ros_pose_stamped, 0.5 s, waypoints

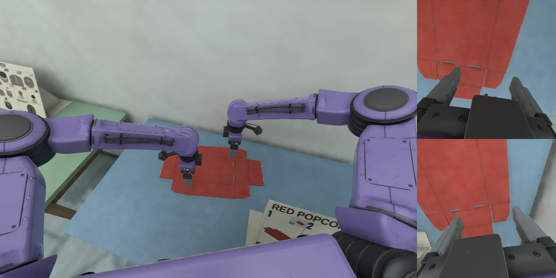R 513 -174 112, -1 -1 -100, 98 -22 -1, 94. L 417 19 109, 0 0 -100, -97 23 0, 94. Base. Head -8 52. Camera 125 -10 686, 61 -9 -79, -14 -99 0
right_pose: {position: {x: 0.5133, y: -0.1741, z: 0.1125}, orientation: {x: 0.780, y: 0.625, z: -0.006, w: 0.000}}
right_gripper: {position: 0.0940}
left_pose: {position: {x: 0.4167, y: 0.0190, z: 0.1092}, orientation: {x: -0.622, y: 0.783, z: -0.001, w: 0.001}}
left_gripper: {position: 0.0940}
base: {forward: 0.0000, left: 0.0000, turn_left: 0.000}
head: {pan: -0.140, tilt: 0.908}

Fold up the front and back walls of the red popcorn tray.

right_pose: {position: {x: 0.5610, y: -0.1031, z: 0.0379}, orientation: {x: 0.752, y: 0.659, z: -0.017, w: -0.019}}
left_pose: {position: {x: 0.3660, y: -0.0574, z: 0.0376}, orientation: {x: -0.590, y: 0.807, z: -0.022, w: 0.014}}
base: {forward: 0.0000, left: 0.0000, turn_left: -0.001}
head: {pan: -0.138, tilt: 0.907}
